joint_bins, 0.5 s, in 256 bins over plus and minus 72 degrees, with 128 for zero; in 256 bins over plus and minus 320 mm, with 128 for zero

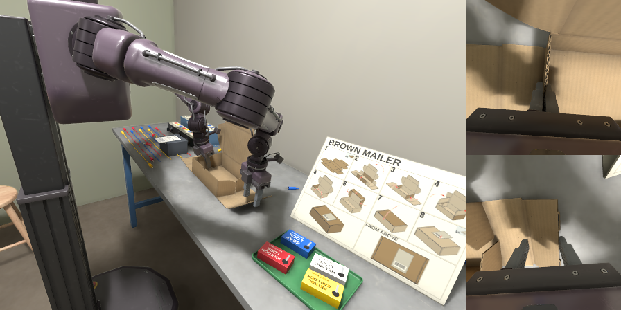R joints 72 47 -97 89 -67 -9 129, 474 -234 843, 0 6 -100, 2 -100 -6, 52. L joints 73 32 -107 96 -57 -31 150, 470 114 820, 27 1 -96, 2 -100 0, 3. Torso joints 795. Base. Camera 26 -813 1303, 49 79 -38, 86 -50 7

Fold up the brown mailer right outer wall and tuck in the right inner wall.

129 127 130 130 126 130 131 0 128 128 128 128 128 128 128 0 128 128 128 128
